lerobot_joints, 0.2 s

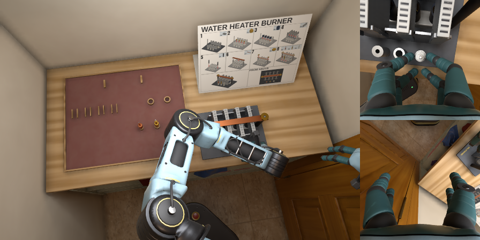R joints 77 18 -71 72 -107 100 141, 547 -78 241, 0 0 -100, 0 100 0, 112, tips 19 -66 131, 19 66 131, -19 66 131, -19 -66 131. L joints 58 33 -91 98 41 -90 -142, 452 169 50, 22 33 -92, 83 -56 0, 21, tips 19 19 131, 19 -19 131, -19 -11 130, -19 11 130. Torso joints 821. Base. Camera 121 231 1077, 22 20 -95, 67 -74 0
{"right_j1.pos": 76.8, "right_j2.pos": 17.5, "right_j3.pos": -71.1, "right_j4.pos": 71.7, "right_j5.pos": -106.8, "right_j6.pos": 99.8, "right_j7.pos": 140.6, "right_grip.pos": 100, "right_thumb_x.pos": 18.6, "right_thumb_y.pos": -65.9, "right_thumb_z.pos": 131.2, "right_index_x.pos": 18.6, "right_index_y.pos": 65.7, "right_index_z.pos": 131.2, "right_middle_x.pos": -18.6, "right_middle_y.pos": 65.7, "right_middle_z.pos": 131.2, "right_ring_x.pos": -18.6, "right_ring_y.pos": -65.7, "right_ring_z.pos": 131.2, "left_j1.pos": 57.9, "left_j2.pos": 32.8, "left_j3.pos": -91.3, "left_j4.pos": 98.2, "left_j5.pos": 41.4, "left_j6.pos": -90.3, "left_j7.pos": -142.1, "left_grip.pos": 19, "left_thumb_x.pos": 18.7, "left_thumb_y.pos": 18.9, "left_thumb_z.pos": 130.7, "left_index_x.pos": 18.6, "left_index_y.pos": -18.6, "left_index_z.pos": 130.8, "left_middle_x.pos": -18.6, "left_middle_y.pos": -11.3, "left_middle_z.pos": 130.4, "left_ring_x.pos": -18.6, "left_ring_y.pos": 10.5, "left_ring_z.pos": 130.2, "t1.pos": 821.5, "forward.pos": 0.0, "left.pos": 0.0, "turn_left.pos": 0.0}

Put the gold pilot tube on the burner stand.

{"right_j1.pos": 76.8, "right_j2.pos": 17.6, "right_j3.pos": -71.1, "right_j4.pos": 71.8, "right_j5.pos": -106.8, "right_j6.pos": 99.8, "right_j7.pos": 140.6, "right_grip.pos": 100, "right_thumb_x.pos": 18.6, "right_thumb_y.pos": -65.8, "right_thumb_z.pos": 131.2, "right_index_x.pos": 18.6, "right_index_y.pos": 65.7, "right_index_z.pos": 131.2, "right_middle_x.pos": -18.6, "right_middle_y.pos": 65.7, "right_middle_z.pos": 131.2, "right_ring_x.pos": -18.6, "right_ring_y.pos": -65.7, "right_ring_z.pos": 131.2, "left_j1.pos": 57.9, "left_j2.pos": 32.8, "left_j3.pos": -91.3, "left_j4.pos": 98.0, "left_j5.pos": 41.4, "left_j6.pos": -90.2, "left_j7.pos": -142.2, "left_grip.pos": 22, "left_thumb_x.pos": 18.7, "left_thumb_y.pos": 19.9, "left_thumb_z.pos": 130.7, "left_index_x.pos": 18.6, "left_index_y.pos": -19.6, "left_index_z.pos": 130.8, "left_middle_x.pos": -18.6, "left_middle_y.pos": -18.8, "left_middle_z.pos": 130.5, "left_ring_x.pos": -18.6, "left_ring_y.pos": 18.8, "left_ring_z.pos": 130.2, "t1.pos": 821.5, "forward.pos": -0.2, "left.pos": 0.0, "turn_left.pos": 0.0}
